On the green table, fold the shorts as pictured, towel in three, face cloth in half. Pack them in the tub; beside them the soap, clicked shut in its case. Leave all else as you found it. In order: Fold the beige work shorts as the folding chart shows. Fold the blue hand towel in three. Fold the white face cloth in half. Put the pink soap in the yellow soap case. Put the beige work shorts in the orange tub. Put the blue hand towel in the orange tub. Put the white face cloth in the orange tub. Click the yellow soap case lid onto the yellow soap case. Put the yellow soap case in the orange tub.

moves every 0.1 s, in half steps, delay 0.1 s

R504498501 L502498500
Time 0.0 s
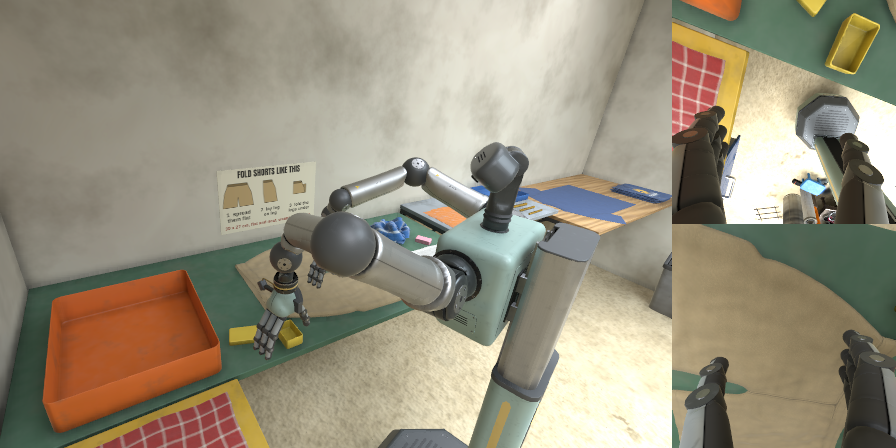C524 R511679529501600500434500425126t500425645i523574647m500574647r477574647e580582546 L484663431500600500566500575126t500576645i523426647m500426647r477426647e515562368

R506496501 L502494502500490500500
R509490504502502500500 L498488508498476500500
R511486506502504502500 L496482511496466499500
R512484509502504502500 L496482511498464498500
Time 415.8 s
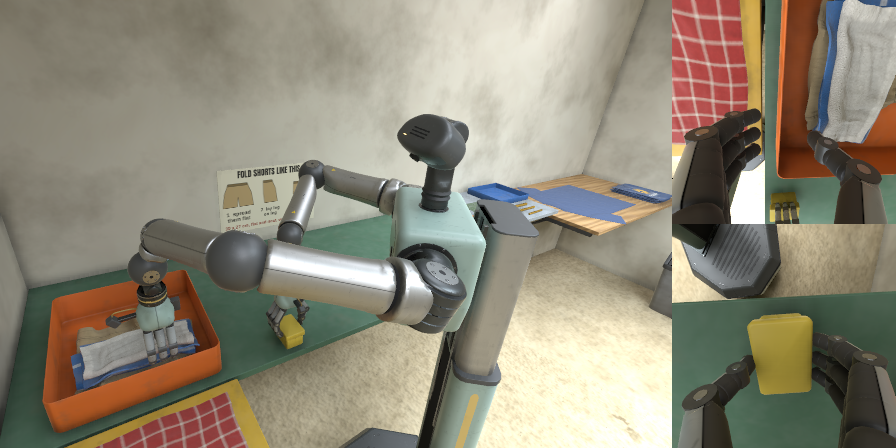C524 R482693474499600499418499443061t500459645i523538647m500538646r477538647e494588538 L410664416494599509446490583053t500536645i523465647m500465647r477465647e475573370

R502506500
R502504500e498498498
R502504500
R502504500
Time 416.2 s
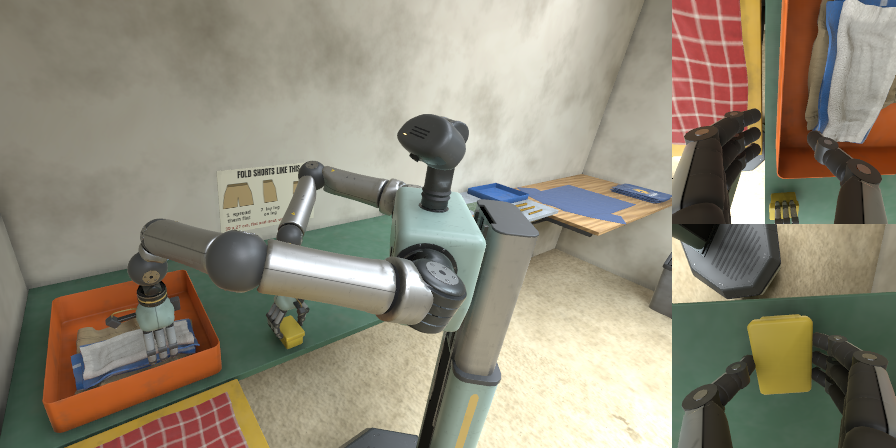C524 R482694473499600499418499443061t500459645i523538647m500538646r477538647e494588538 L410664416494599509446490583053t500536645i523465647m500465647r477465647e475573370

R502504500
R502504500
R502504500
R502504500
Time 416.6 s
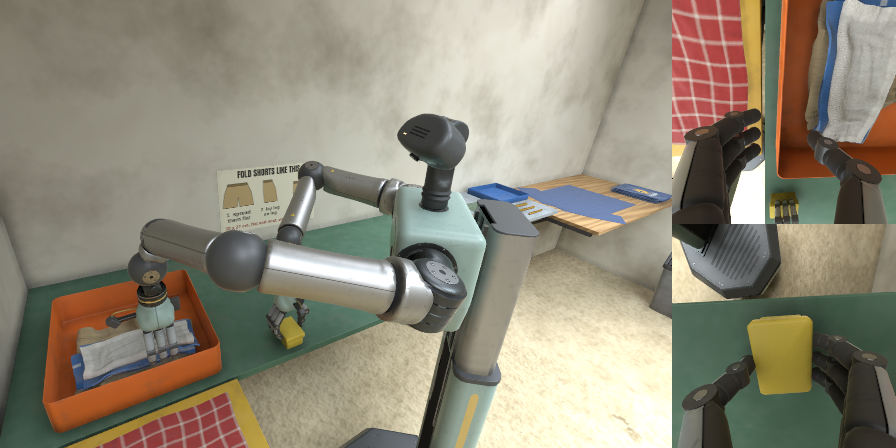C524 R482695473499600499418499443061t500459645i523538647m500538646r477538647e494589538 L410664416494599509446490583053t500536645i523465647m500465647r477465647e475573370

R502504500
hold
R502500500
hold
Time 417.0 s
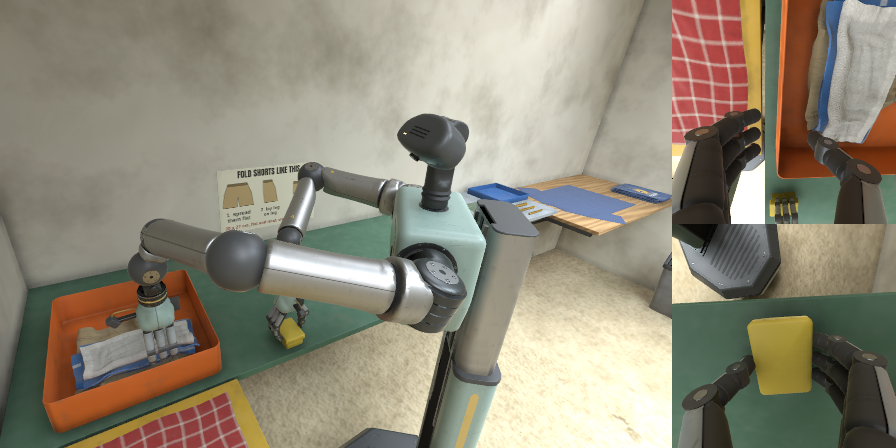C524 R482696473499600499418499443061t500459645i523538647m500538646r477538646e493589538 L410664416494599509446490583053t500536645i523465647m500465647r477465647e475573370

hold
R502500500t500524495i500487499m500486498r500487498
R502502500t500526494i500486498m500485497r500486498
Rt500527494r500485498
R502504500m500485497
R502506500
R502508500
R502510500
R502510500
R502512500
R502510500
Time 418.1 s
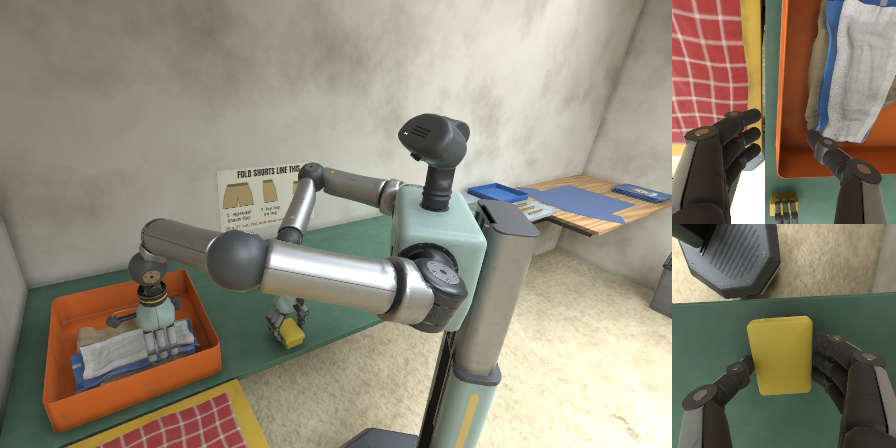C524 R482697473499600499418499443060t500459645i523537646m500537646r477537646e493590537 L410664416494599509446490583053t500536645i523465647m500465647r477465647e475573370

hold
hold
R502512500
hold
R502514500
R502516500
R504518501
R504520501
R504522501
hold
R504522501
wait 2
R504518501
R504512501
R504508501
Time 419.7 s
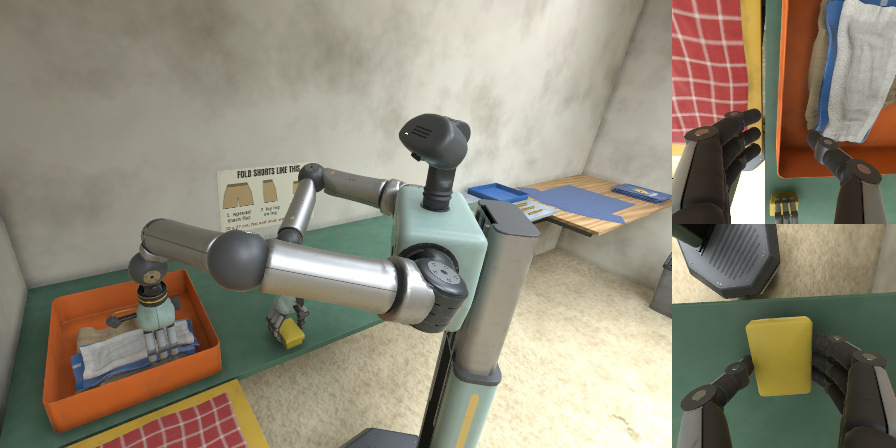C524 R482697473499600499418499443060t500459644i523537646m500537646r477537646e493590537 L410664416494599509446490583053t500536645i523465647m500465647r477465647e475573371

R504502501
R504498501
R504494501
R504488501
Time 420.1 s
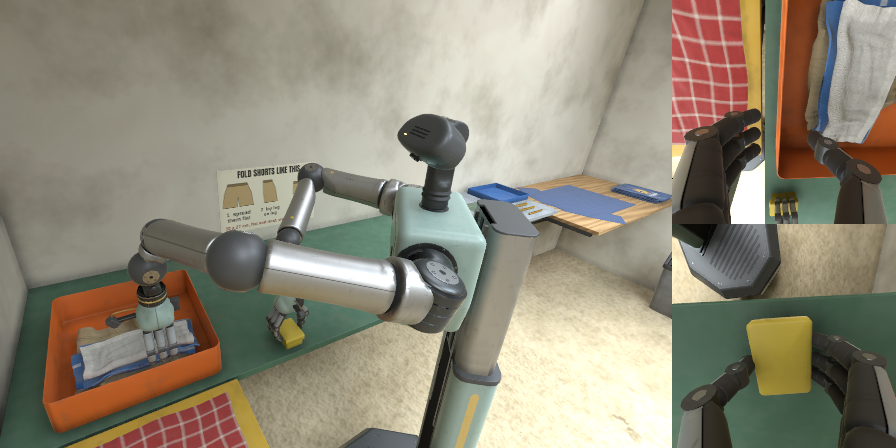C524 R482697473499600499418499443060t500459644i523537646m500537646r477537646e493590537 L410664416494599509446490583053t500536645i523465647m500465647r477465647e475573370

R502484500
R502482500
R502480500
R502478500
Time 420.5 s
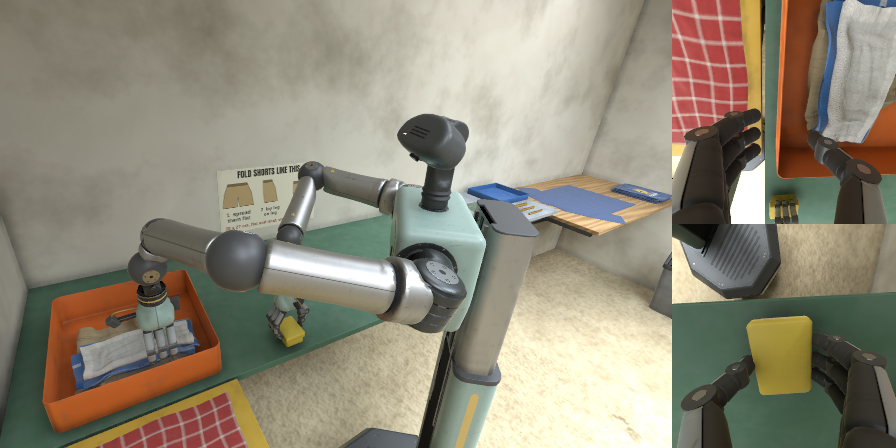C524 R482694473499600499418499443060t500459644i523537646m500537646r477537646e494588538 L410664416494599509446490583053t500536645i523465647m500465647r477465647e475573370

R502480500
R502486500
Re500492498
hold
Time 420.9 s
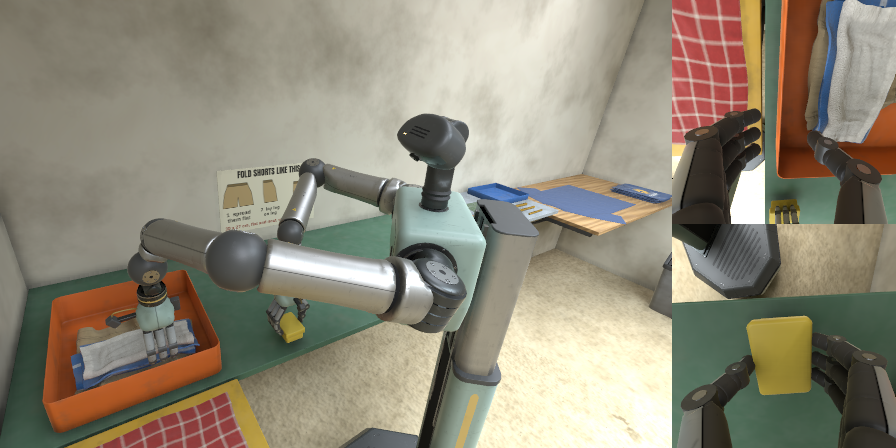C524 R482690473499600499418499443060t500459644i523537646m500537646r477537646e494586539 L410664416494599509446490583053t500536645i523465647m500465647r477465647e475573370

hold
hold
R502492500500498500500
R500484502500494500500
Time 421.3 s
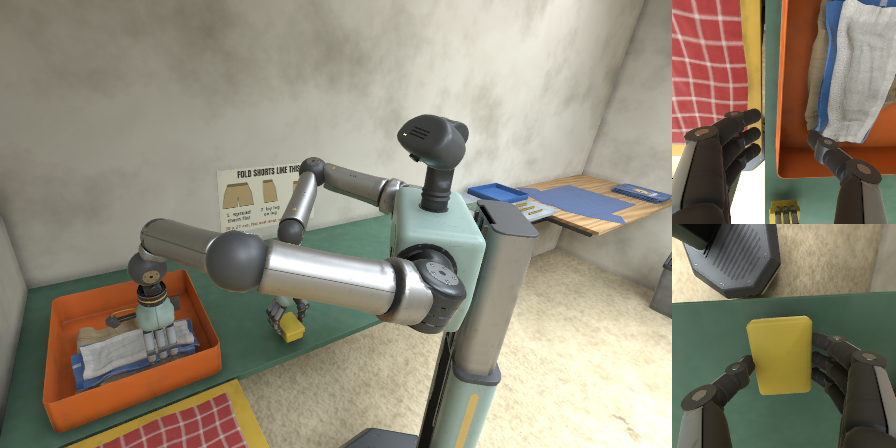C524 R482690473499600499418499443060t500459644i523537646m500537646r477537646e494585538 L410664416494599509446490583053t500536645i523465647m500465647r477465647e475573370

R495480503500492500500
R493478503500490500500
R491476502500488500500
R491474504500486500500
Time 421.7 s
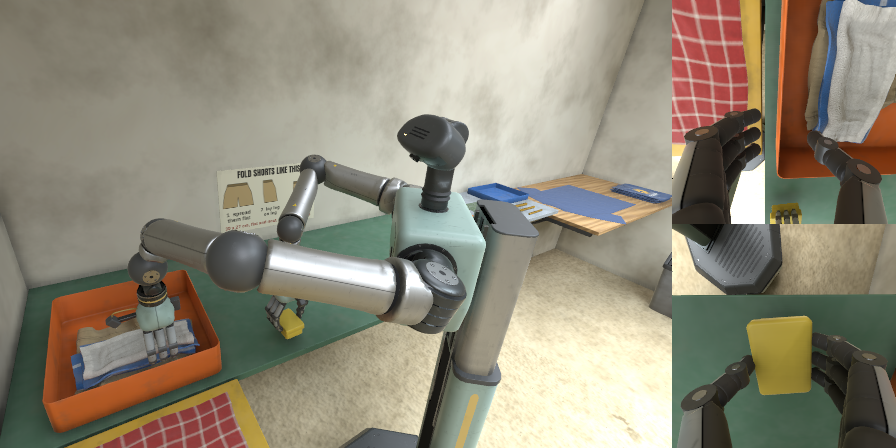C524 R481687474499600499421499439060t500459644i523537646m500537646r477537646e495583539 L410664416494599509446490583053t500536645i523465647m500465647r477465647e475573370

R488474508500482500500
R484474507500480500500
R482474508502478500500
R478472509502476500500
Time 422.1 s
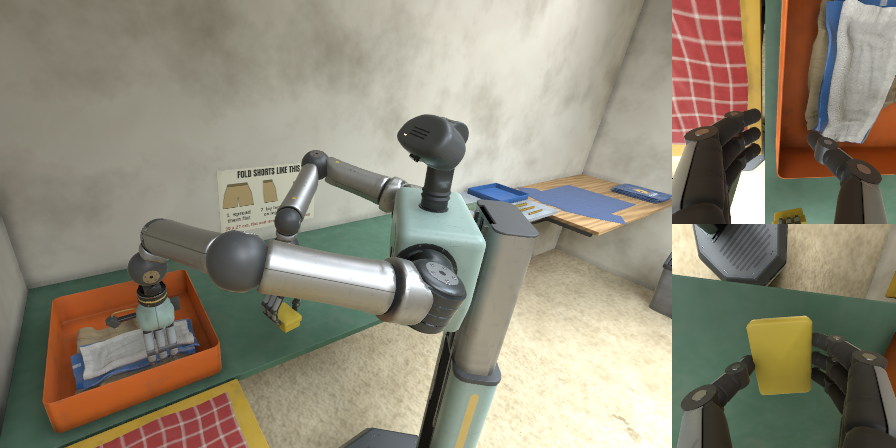C524 R478681475499600499430499429060t500459644i523537646m500537646r477537646e496579540 L410664416494599509446490583053t500536645i523465647m500465647r477465647e475573370

R473472511500474500500
R471472510500472500500e506476501
R467474511500470500500e505474497
R465474513500468500500
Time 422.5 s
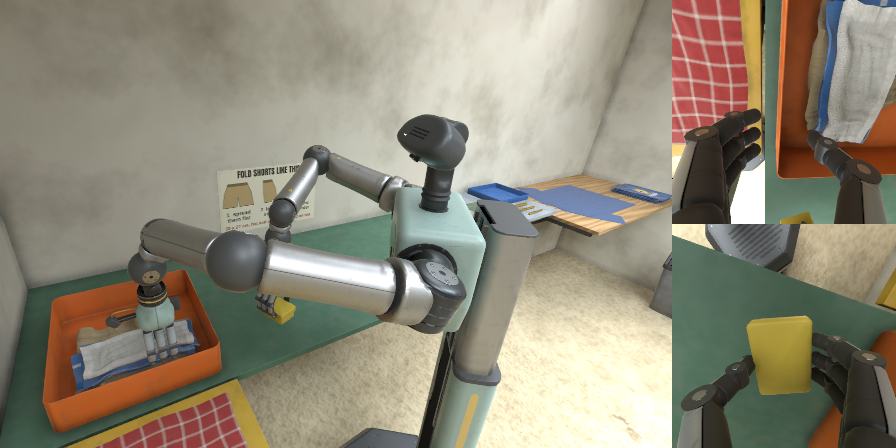C524 R472676477500600499445499417060t500459644i523537646m500537646r477537646e497575540 L410664416494599509446490583053t500536645i523465647m500465647r477465647e475573370

R461476512500466500500
R456476513500464500500
R454478515502462502500
R453480517502462502500
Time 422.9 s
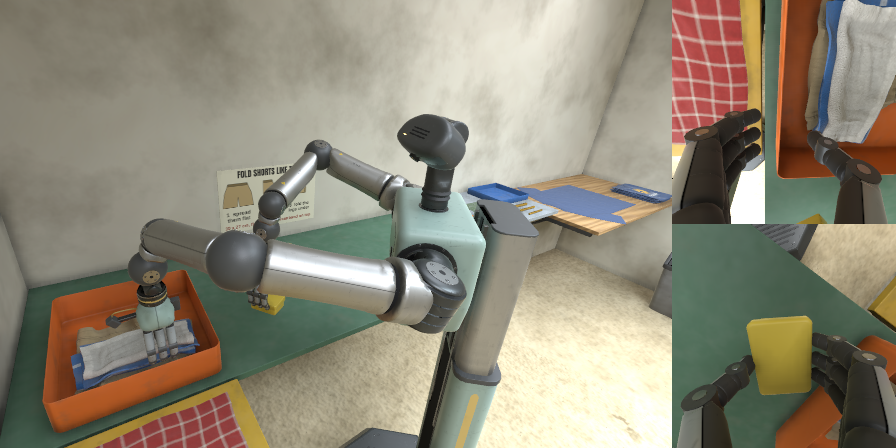C524 R463671480500600499468499405060t500459644i523537646m500537646r477537646e498570539 L410664416494599509446490583053t500536645i523465647m500465647r477465647e475573370

R452482514500462500500
R450482514500462500500
R450484516500462500500
R450486514500462502500e492488470
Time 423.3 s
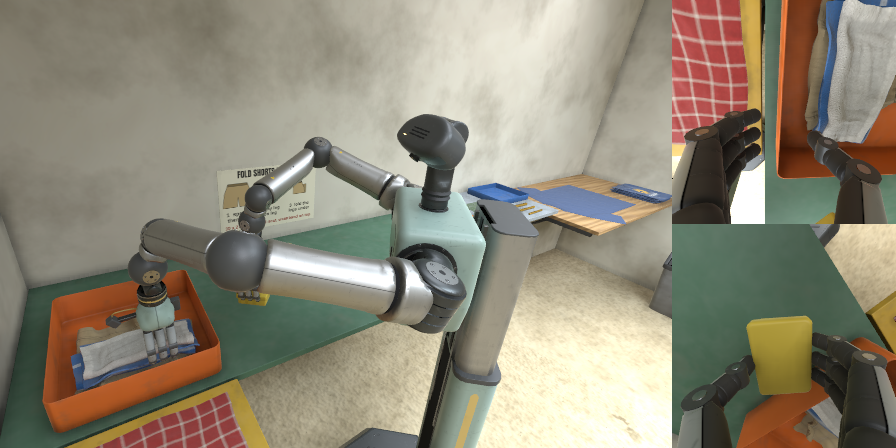C524 R452667483500600499496499400060t500459644i523537646m500537646r477537646e498568536 L410664416494599509446490583053t500536645i523465647m500465647r477465647e475573370

R450488514502464502500
R452488514502466502500
R452490512500468500500
R454494513500470500500
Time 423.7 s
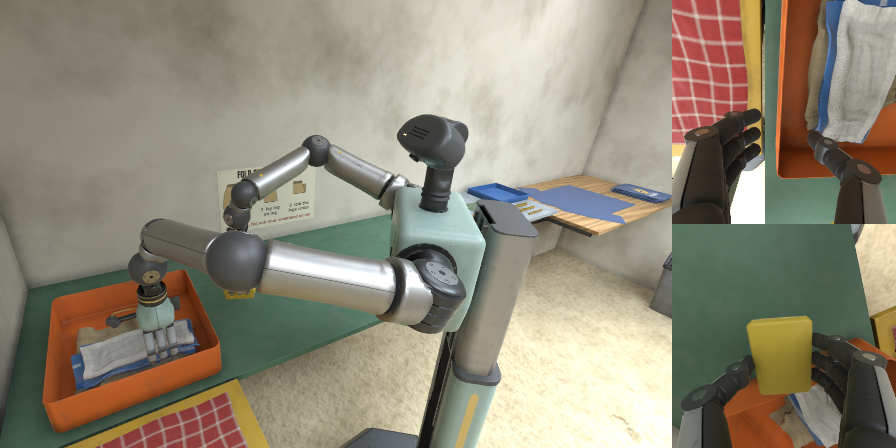C524 R440665486500600499523499403060t500459645i523537646m500537646r477537646e496565530 L410664416494599509446490583053t500536645i523465647m500465647r477465647e475573370

R457496511502472502500
R459494510502474502500
R463494509500476500500
R465496509500478500500e485522466
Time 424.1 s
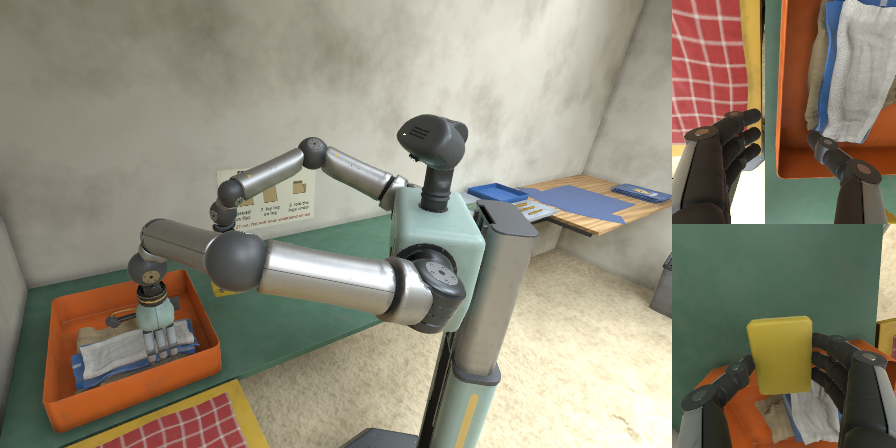C524 R430664489500600499544500410060t500459644i523537646m500537646r477537646e494566523 L410664416494599509446490583053t500536645i523465647m500465647r477465647e475573370

R470496508500482502500
R474498507500484502500
R487498505
hold
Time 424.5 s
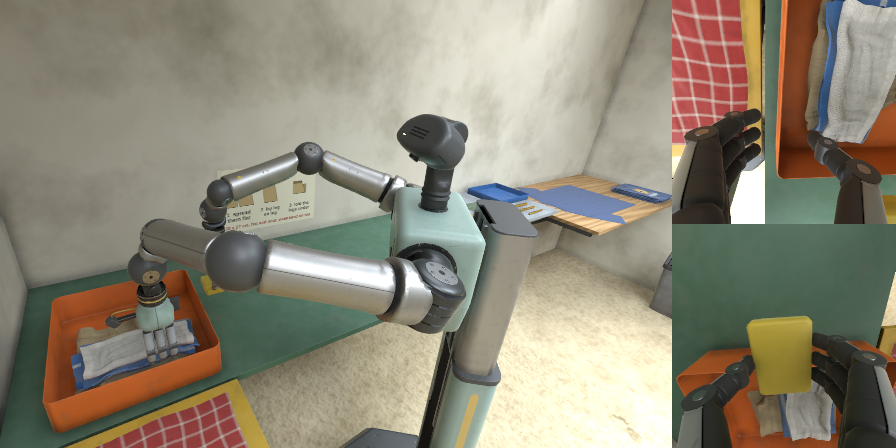C524 R423664490500600499556499417060t500459645i523537646m500537646r477537646e492569517 L410664416494599509446490583053t500536645i523465647m500465647r477465647e475573370

R504496501500500500500
hold
hold
hold
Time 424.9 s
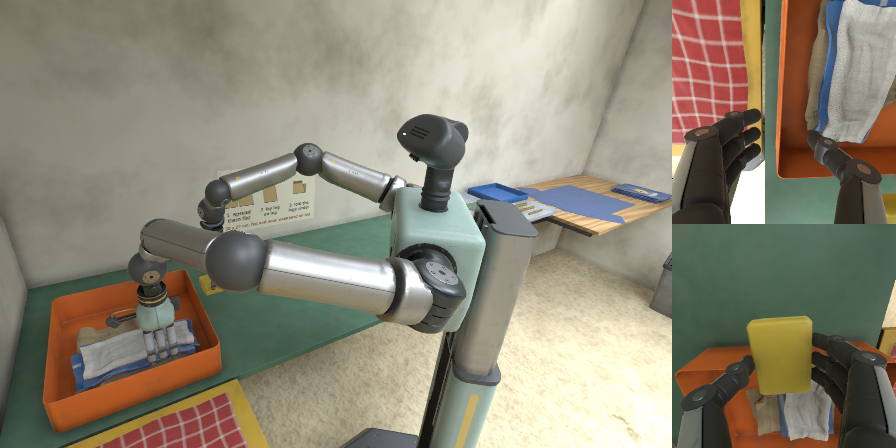C524 R422664490500600499557499418060t500459644i523537646m500537646r477537646e491569517 L410664416494599509446490583053t500536645i523465647m500465647r477465647e475573370

hold
R504498501
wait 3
B501500500
R504498501 B503500500
B505500500
B506500500
